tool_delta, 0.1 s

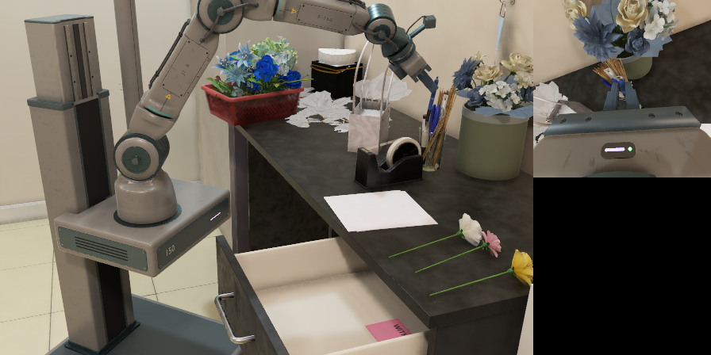R 396 311 1354, 66 69 30, 18 24 -95, 11. Camera 711, 0 38 93, 100 1 0

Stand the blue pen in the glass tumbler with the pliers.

R496501514500501501497
